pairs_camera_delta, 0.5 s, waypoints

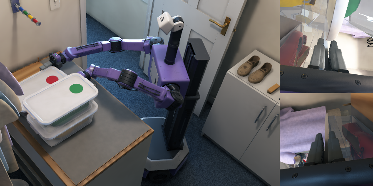R -582 -142 1821, -64 51 -58, -11 68 72, 13. L -415 -26 1735, -64 51 -58, 11 -69 -72, 13. Base. Camera 2204, 11 -69 -72

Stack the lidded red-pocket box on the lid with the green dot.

R: position x=+24 y=-136 z=-139 rotation rx=-1.4 ry=+0.7 rz=+1.4 grip=-13 | L: position x=+20 y=-133 z=-142 rotation rx=-0.8 ry=+0.2 rz=+1.6 grip=-13
